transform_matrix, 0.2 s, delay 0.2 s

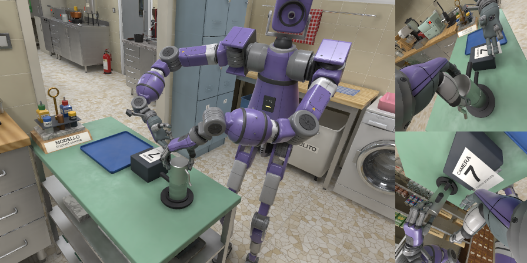R 402 -263 994, 19 96 21, -2 22 -98, 80, tips 15 -1 125, 23 94 125, 6 94 125, -10 40 66. L 507 -144 971, -2 0 -100, -32 95 1, 58, tips 15 -11 125, 21 -84 125, 4 -84 125, -12 -78 122. Base. Camera 1134 267 1486, -78 -44 -45, -52 85 8
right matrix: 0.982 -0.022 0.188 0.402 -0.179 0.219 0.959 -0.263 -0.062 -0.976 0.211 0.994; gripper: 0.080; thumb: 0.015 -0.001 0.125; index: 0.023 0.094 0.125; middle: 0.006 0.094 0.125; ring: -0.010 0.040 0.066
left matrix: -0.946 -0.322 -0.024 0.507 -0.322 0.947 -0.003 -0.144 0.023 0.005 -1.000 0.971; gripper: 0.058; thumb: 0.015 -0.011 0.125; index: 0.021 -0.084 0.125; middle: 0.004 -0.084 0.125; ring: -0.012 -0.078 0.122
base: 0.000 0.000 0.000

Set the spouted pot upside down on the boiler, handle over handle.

right middle: 0.006 0.095 0.125; ring: -0.010 0.040 0.065
left matrix: -0.946 -0.323 -0.024 0.507 -0.323 0.947 -0.002 -0.144 0.023 0.006 -1.000 0.971; gripper: 0.066; thumb: 0.015 -0.007 0.125; index: 0.021 -0.088 0.125; middle: 0.004 -0.089 0.125; ring: -0.012 -0.083 0.122
